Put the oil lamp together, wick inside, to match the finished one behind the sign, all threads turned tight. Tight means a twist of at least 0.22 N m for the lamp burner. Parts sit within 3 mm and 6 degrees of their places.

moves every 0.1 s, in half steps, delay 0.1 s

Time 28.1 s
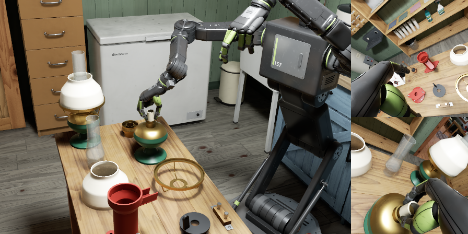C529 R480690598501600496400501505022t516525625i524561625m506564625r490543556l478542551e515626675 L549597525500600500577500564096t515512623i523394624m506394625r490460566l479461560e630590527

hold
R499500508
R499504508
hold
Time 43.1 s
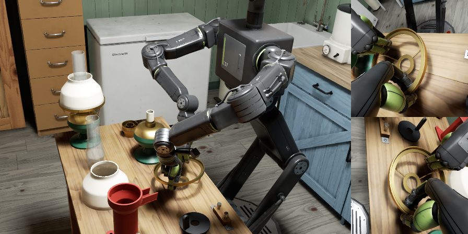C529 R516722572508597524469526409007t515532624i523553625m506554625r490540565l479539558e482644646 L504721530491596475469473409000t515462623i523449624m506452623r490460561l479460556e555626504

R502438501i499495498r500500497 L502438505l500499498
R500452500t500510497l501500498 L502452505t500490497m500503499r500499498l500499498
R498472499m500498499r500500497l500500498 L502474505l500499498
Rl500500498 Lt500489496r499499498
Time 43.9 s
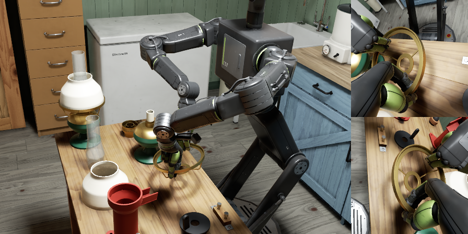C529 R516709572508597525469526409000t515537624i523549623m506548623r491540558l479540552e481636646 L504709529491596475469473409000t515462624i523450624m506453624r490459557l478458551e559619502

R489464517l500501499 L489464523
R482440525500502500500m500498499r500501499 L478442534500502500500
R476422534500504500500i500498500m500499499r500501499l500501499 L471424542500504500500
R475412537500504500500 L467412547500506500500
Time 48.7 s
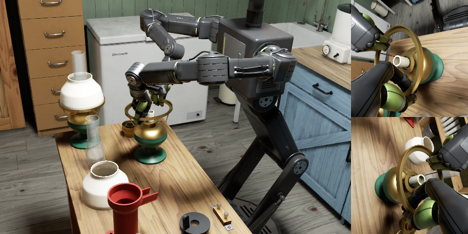C529 R490686618493595531452523416000t514537624i523548624m506548623r490543556l478542551e477621694 L470685579470594485462473412000t514462624i523450625m506454624r490457556l478458551e531611527

R500512496 L505514504
R500514496t500511497i499497499m499498500 L505516504
R500516496 L504518506
R501516496 L504518506
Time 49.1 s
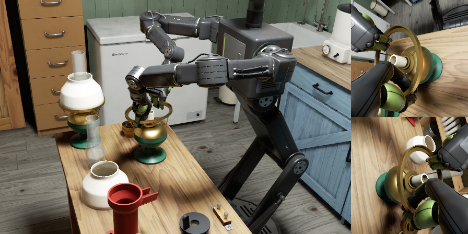C529 R490689618493595531452523416000t514537624i523548624m506547623r490543556l478542551e477623694 L470689579470594485462473412000t514462624i523450625m506454624r490457556l478458551e531613527

R501514496i500498499 L505516504i500501499
R499508497t502512496i499497499m500498499 Lt502487496i499504498
R499504497t502512496 L502504505
hold
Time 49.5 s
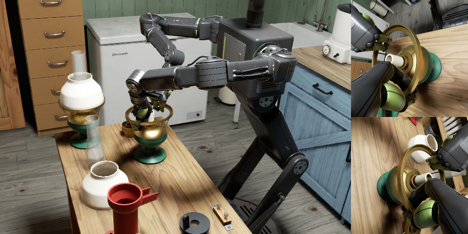C529 R490692618492595530452523415000t514538624i523547624m505547623r490543556l478542551e477625694 L471692578470594485462473412000t514461624i523452624m506454624r490457556l478458551e531614527

hold
R499498497 L502498505t501488496
R499496497t501505498i501503501m501505501r499499502l500499501 L504496506t501495498i500496501m500496500r500501502l501501501
Rt500493500i502513502m501515502r500497506l501498505 Lt500508500i502487502m501483502r500501504l500501503
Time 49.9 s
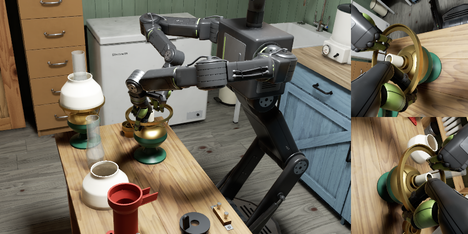C529 R490692618492595530452523415000t515538624i522547624m505547623r490543556l478542551e477625694 L470692579470594485462473412000t515461624i523452624m506454624r490457556l478458551e531615527

R499496497t500484500i502519501m501519502r500497509l500499506 Lt500516500i501480501m501478502r500503507l501503506
Rt500483500i501520500m500520501l501498507 L503498503t499517501i500481501m500480501r500502507l501502506
Rt500488500i500514499r500500504 Li500487500m500488500r500501505
R503498499502500501500t500496500r500500502 Lt500505500i500494500l500500502
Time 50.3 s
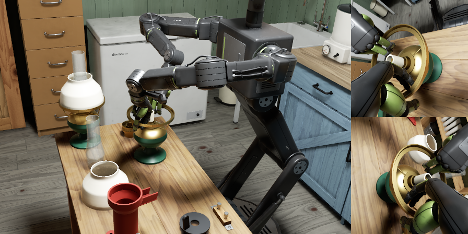C529 R490692617492595530452523415031t515523624i524568625m506569625r490540565l479539558e477624694 L471692579470594485461473412031t515477624i524431626m507431626r490460564l479461558e530614527

Rl500500501 Lt500501500m500498500r500500502l500500502
Ll500500501
L503500497
hold
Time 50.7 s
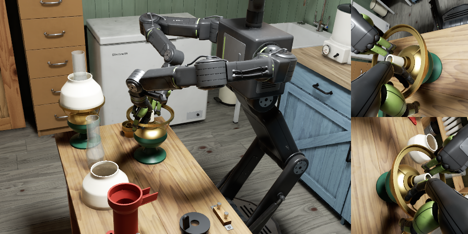C529 R490692617492595531452524416037t515521624i524572625m506572625r490540566l479539560e477624693 L471692579470594485461473412037t515479624i524428626m507428626r490460566l479461560e530614527

hold
hold
R504484501t500488500i500513500m500513500 L503482499t500511500i500489500m500488500
R504468501t500476500i500525500m500525500 L503466499t500523500i500477500m500477500e504476501
R502452501t500472500i499528500m500530500 L503448499t500531499i500469499m500469500
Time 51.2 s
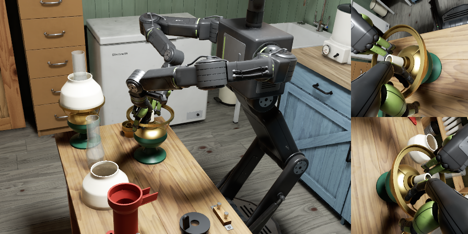C529 R490691617492595531452524416042t515519624i524575625m506575625r490540566l479539560e477624693 L471691579470594485461473412041t515481625i524425626m507425626r490460566l479461560e531614527

R501446503t500479499 L503442497
R495452507498502499500t500489498e507470516 L509448488501500496500
R483464517496502499500i500503499m500503500e513478533 L517460474503500493500
R453462542493506497500m500501500e529486578 L532462440505500487500
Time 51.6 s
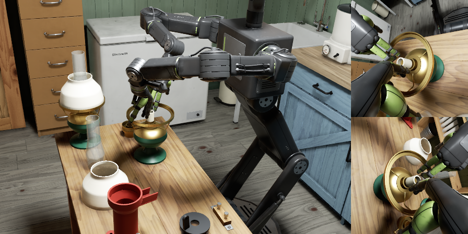C529 R489681618492595530451523416096t515490624i523603625m506605625r490540566l479539560e478618695 L472680578470594485461474412096t515511623i524396625m507395626r490460566l479461560e533607526

R426456563488510497500 L547464409509500482500
R417470570486512499500 L552488389511500477500
R421494564484512498500 L550512384512502475500
R429524549486510497500 L545542385513504473500
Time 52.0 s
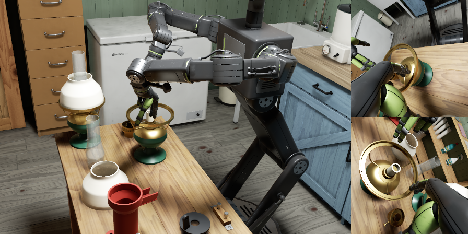C529 R476674630496597523447517417096t515488623i523605624m506606625r490540566l479539560e486617715 L480674561482598491459484410096t515512623i524396625m507394626r490460566l479461560e542608516

R439548534486510497500 L540558393511502477500
R449580521484510498500 L532556414507502483500
R456604513483512500500 L525540441502502490500
R466618510482512502500e504544501 L515520472
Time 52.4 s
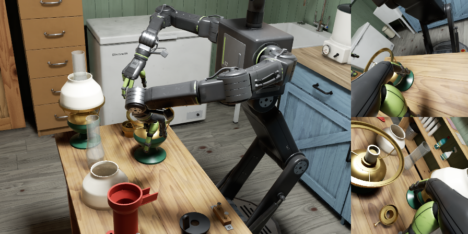C529 R462684637500599512441510420096t515488623i523605624m506606625r490540566l479539560e493623726 L489684539498600500455499411096t515512623i524396625m507394626r490460566l479461560e546617510

R474618507483510500500e497540492
R481598505489506500500 L503500499500500500500
R486570503495504502500
R494534500
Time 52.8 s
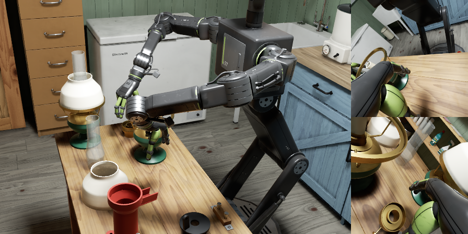C529 R455708639501600502436502423096t515488623i523605624m506606625r490540566l479539560e493632725 L491687536500600500455500411096t515512623i524396625m507394626r490460566l479461560e547619510

R500510500
hold
L504496501
hold
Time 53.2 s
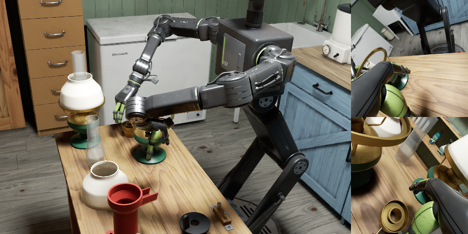C529 R454713639500600501435501424096t515488623i523605624m506606625r490540566l479539560e493634724 L491687536500600500455500411096t515512623i524396625m507394626r490460566l479461560e547619510

hold
hold
R503496497
R504496495
hold
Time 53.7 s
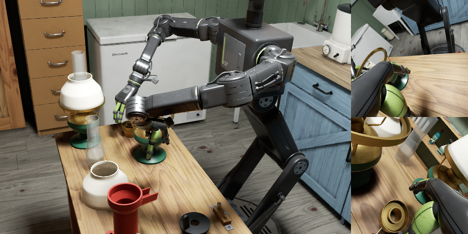C529 R454713639500600501435501424096t515488623i523605624m506606625r490540566l479539560e493634724 L491687536500600500455500411096t515512623i524396625m507394626r490460566l479461560e547619510

hold
hold
R502498501
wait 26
R504500501t500502501i500499501m500499500
R509508504t500510502i500491501m500495500
R515520506498500499500i500492501
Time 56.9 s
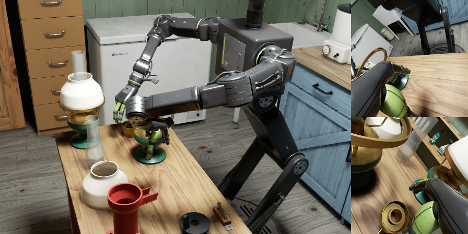C529 R454713639500600501435501424096t515488623i523606624m506606625r490540566l479539560e493634724 L491687536500600500455500411096t515512623i524396625m507394626r490460566l479461560e547619510

R513532505m500495500
R506538502t500503500i500496500m500495500
R503538499t500502500i500495500m500495500
R503530499t500502500i500495500m500495500
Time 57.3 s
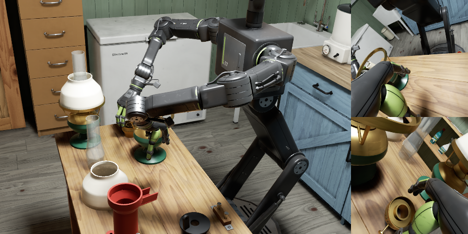C529 R456720640500600500435500424085t515498625i523596625m506599625r490540566l479539560e494637724 L491687536500600500455500411096t515512623i524396625m507394626r490460566l479461560e547619510

R503516499t500503500i500496500m500495500
Ri500495500m500495500
Rt500503500i501495500m500495500
Ri501496500m500495500
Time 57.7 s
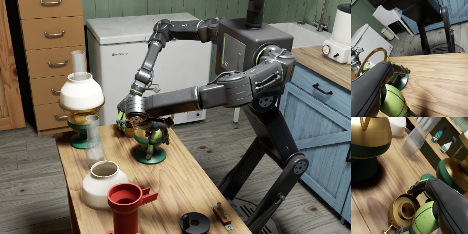C529 R456724640500600500435500424075t515502625i523590625m506593625r490540566l479539560e493640723 L491687536500600500455500411096t515512623i524396625m507394626r490460566l479461560e547619510

Rt500502500i500501500m500495500
Rt500498500m500495500
Rt500503500i499497500m500498500
Rt501520500i499488500m500491499r500500498l500501498
Rt502537496i499481499m500484497r500500497l501500497
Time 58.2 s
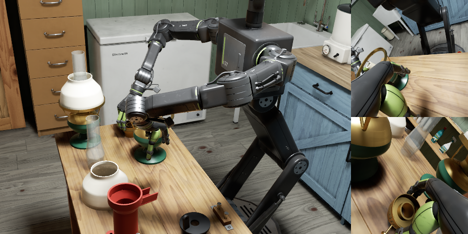C529 R456724640500600500435500424071t515502625i523588625m506587626r490540566l479539560e493640723 L491687536500600500455500411096t515512623i524396625m507394626r490460566l479461560e547619510

Rt502543493i499479498m500480496r500500497l501500497
Rr500500497l501501497
Rt503542492i498478497m500479495r500500497l501500498
Rr500500497l500500498
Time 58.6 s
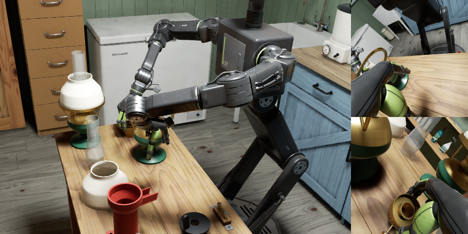C529 R456724640500600500435500424066t515505625i524586626m506587625r490540562l479539556e493640723 L491687536500600500455500411096t515512623i524396625m507394626r490460566l479461560e547619510

Rr500500497l500500498
hold
Rr500501497l500501498
R502492501
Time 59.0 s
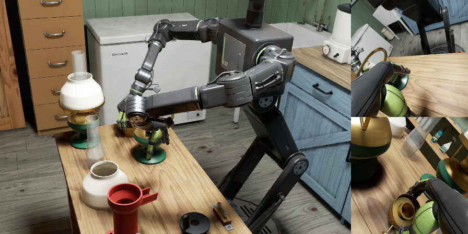C529 R456724640500600500435500424066t515505625i524586625m507586625r490540559l479540553e493640723 L491687536500600500455500411096t515512623i524396625m507394626r490460566l479461560e547619510

R502478501
R503460499r499501499l500501499
R503442499
R503434499
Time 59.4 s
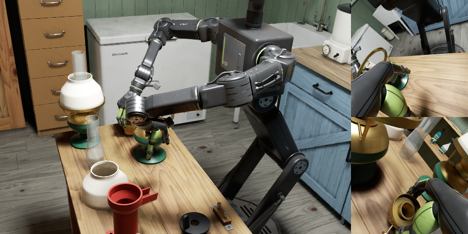C529 R456719640500600500435500424066t515505625i524586625m507586625r490541557l478541552e494638724 L491687536500600500455500411096t515512623i524396625m507394626r490460566l479461560e547619510

R502438501r500502499
R503454499
hold
R503494499
